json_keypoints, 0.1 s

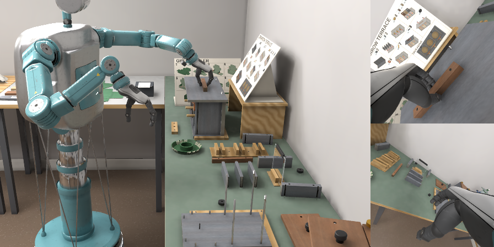R 494 -317 266, -1 0 -100, 100 -7 -1, 78, tips 15 3 125, 23 93 126, 6 97 125. L 584 390 226, -2 17 -98, -96 -26 -3, 17, tips 16 -31 124, 21 -63 125, 6 -63 126. Base. Camera 996 -1609 788, -23 90 -36, 97 25 2
{"right": {"points": [494.6, -316.7, 385.6, 445.2, -313.8, 265.9, 542.5, -320.5, 265.3], "thumb": [15.2, 2.6, 124.7], "index": [23.5, 93.4, 125.8], "middle": [6.3, 96.9, 125.2]}, "left": {"points": [586.4, 368.8, 343.9, 566.6, 384.7, 225.2, 602.0, 394.4, 226.2], "thumb": [16.4, -31.0, 124.4], "index": [21.2, -62.8, 125.4], "middle": [5.8, -62.6, 125.6]}, "base": [0.0, 0.0, 0.000]}

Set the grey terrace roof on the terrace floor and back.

{"right": {"points": [529.4, -324.5, 346.8, 489.5, -319.9, 226.8, 569.5, -331.0, 226.9], "thumb": [15.2, 12.6, 124.2], "index": [23.5, 83.7, 125.3], "middle": [6.3, 85.0, 125.2]}, "left": {"points": [585.6, 368.3, 345.3, 564.7, 383.9, 226.6, 601.9, 394.1, 227.7], "thumb": [16.8, -30.1, 124.4], "index": [21.6, -64.7, 125.3], "middle": [6.1, -64.6, 125.6]}}
